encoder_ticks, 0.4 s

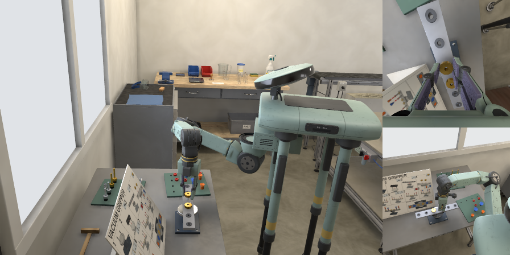R joints 13 103 -65 121 -65 104 -155, 463 282 132, 0 0 -100, -100 3 0, 28. Torso joints 616. Base. Camera 232 1404 860, 19 -91 -36, -98 -21 4
2198,3221,1304,3423,1304,3226,285,28,616,0,0,2048

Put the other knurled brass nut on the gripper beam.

2200,3212,1291,3433,1290,3217,286,0,616,0,0,2048
